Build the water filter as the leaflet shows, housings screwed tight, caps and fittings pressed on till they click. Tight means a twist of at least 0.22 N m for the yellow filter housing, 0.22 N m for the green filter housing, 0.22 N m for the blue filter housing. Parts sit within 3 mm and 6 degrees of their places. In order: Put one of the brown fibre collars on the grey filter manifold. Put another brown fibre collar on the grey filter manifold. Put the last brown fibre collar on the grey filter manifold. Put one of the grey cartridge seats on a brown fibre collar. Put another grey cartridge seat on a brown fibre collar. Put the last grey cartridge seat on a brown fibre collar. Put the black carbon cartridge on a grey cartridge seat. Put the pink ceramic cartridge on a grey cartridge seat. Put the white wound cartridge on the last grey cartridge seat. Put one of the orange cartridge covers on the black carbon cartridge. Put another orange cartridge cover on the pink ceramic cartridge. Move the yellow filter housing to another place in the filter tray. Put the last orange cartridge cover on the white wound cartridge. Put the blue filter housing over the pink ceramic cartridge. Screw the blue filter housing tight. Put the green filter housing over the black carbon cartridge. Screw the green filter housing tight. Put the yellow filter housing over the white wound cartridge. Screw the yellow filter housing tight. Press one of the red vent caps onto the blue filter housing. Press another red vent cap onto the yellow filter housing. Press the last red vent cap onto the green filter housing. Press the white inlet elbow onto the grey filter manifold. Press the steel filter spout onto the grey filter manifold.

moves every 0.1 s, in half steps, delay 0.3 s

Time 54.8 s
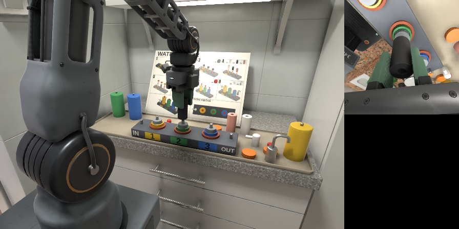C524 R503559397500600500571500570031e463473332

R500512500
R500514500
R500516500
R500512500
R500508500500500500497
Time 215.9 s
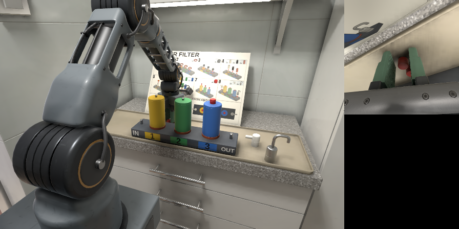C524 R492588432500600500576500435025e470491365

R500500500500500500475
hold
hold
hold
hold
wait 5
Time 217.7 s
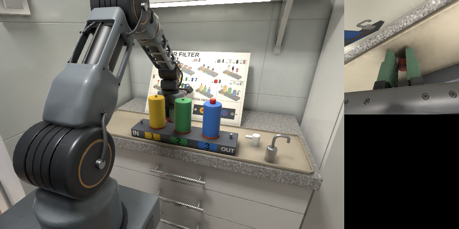C524 R492585432500600500576500435017e469490364

R492404477
R483410459
R474426435500500500500
R468442423
R469460424
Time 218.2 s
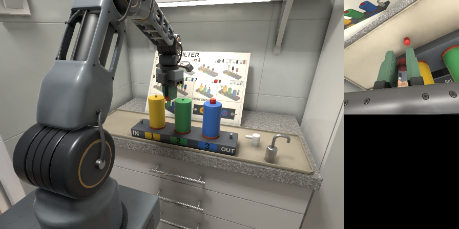C524 R491559428500600500576500435017e465480351

R474474435
R480490451
R485498467
R493502486
hold
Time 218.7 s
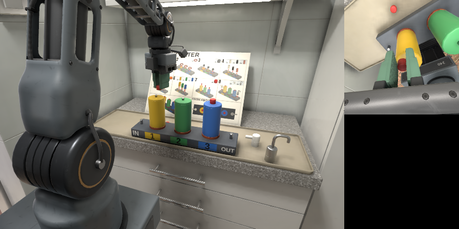C524 R484547410500600500576500435017e458473333

hold
hold
R502506499
R502512499
R500514500
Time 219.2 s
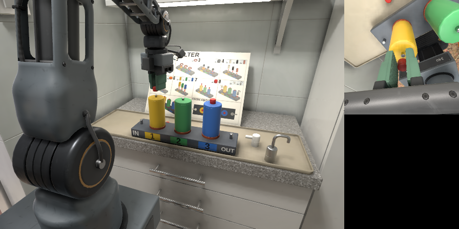C524 R482547408500600500576500435017e457472331

R500512500
R500510500
R500510500
R500512500
R500514500
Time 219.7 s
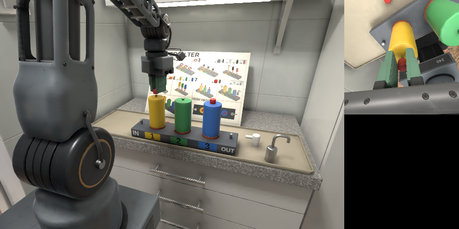C524 R482550407500600500576500435017e458472332

R500518500
R500520500
R500526500
R500532500500500500500
hold
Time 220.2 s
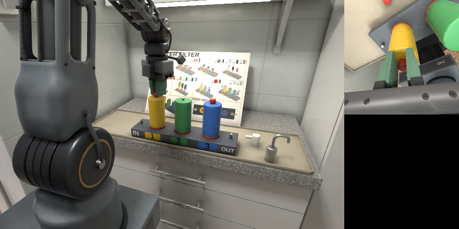C524 R483552407500600500576500435017e458473333

R500532500
hold
hold
R500522500
R502512499
R502504499
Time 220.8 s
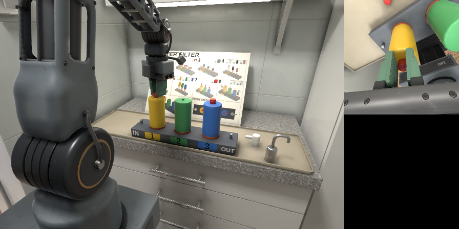C524 R483553408499600500576501435017e458473333

R502496499
R502494499
hold
hold
R500494500500498500510
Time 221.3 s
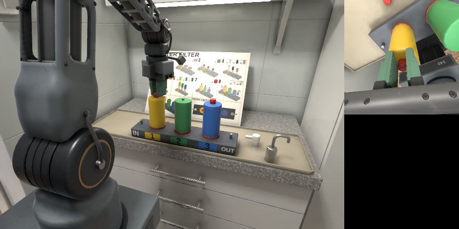C524 R483553408499600500576501435017e458473333

R500494500500498500508
hold
hold
hold
hold
R501492502500502500500
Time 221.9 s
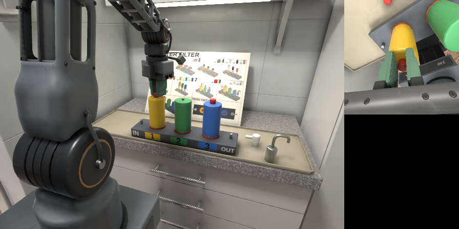C524 R483552408499600501577501436020e458472332

R501476502
R507468517500506500500
R515474541500512500500
R523502561500518500500
R527536566500520500500
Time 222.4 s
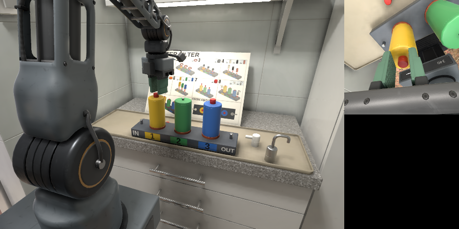C524 R483550408500600501576501435025e458472332

R522566555500518500500
R514588536500512500500
R507598517
R502602506
R500594500
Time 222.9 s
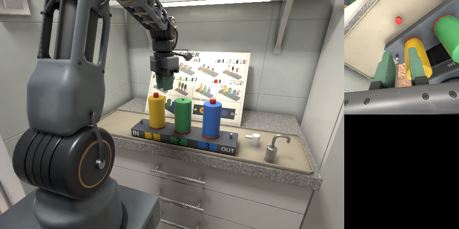C524 R488555422499600500565500424025e463478348

R499580498
R499562498
R500544500
R500526500
hold
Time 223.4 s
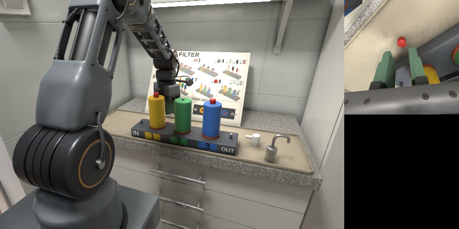C524 R489577424500600500564500423025e466483355

hold
hold
R500510500500502500500
R500522500
R500524500
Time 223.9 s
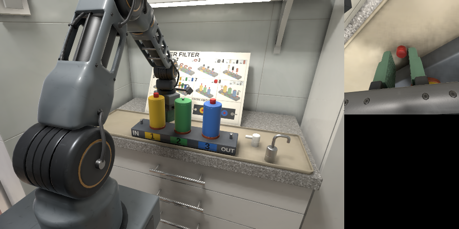C524 R489584423500600500564501423025e467485358

R500518500
R500512500
hold
hold
R500500500500500500475
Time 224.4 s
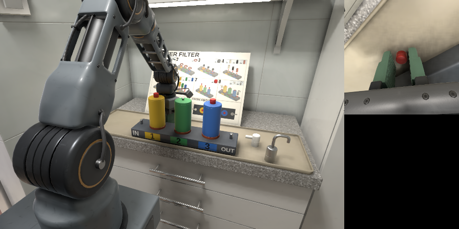C524 R489588423500600500564500423025e468487360

hold
hold
hold
hold
hold
